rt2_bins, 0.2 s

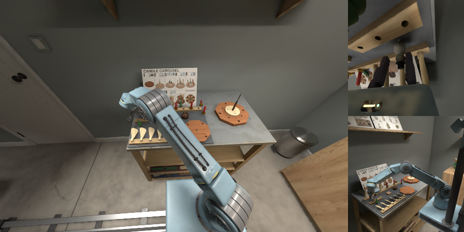R 624 396 58, 41 -11 -90, 26 97 0, 37. Base. Camera 19 181 662, 68 -3 -73, -5 -100 0

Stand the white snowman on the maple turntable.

0 128 128 128 128 128 128 124 128 128 128
